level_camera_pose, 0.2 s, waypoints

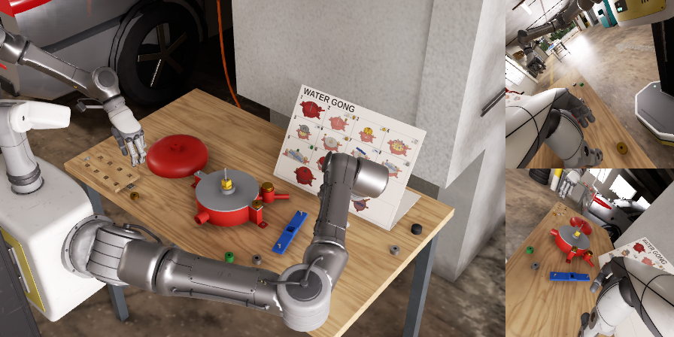R 164 1099 1179, -1 100 0, -43 -1 90, 24, tips 15 23 122, 17 78 124, 7 47 80, -11 44 72. L -402 1120 1489, 0 100 0, -69 0 73, 46, tips 14 -20 134, 26 -82 135, 7 -82 135, -11 -43 71. Base. Camera 1273, -2 62 78, 100 3 0
R541775545499600500457499590024t500500500i500500500m500500500r500500500 L399780622500600500431500573046t500500500i500500500m500500500r500500500 B500500500

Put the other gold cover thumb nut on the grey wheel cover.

Rt499500500 L399782623500600500431500573045m500501500r500499500
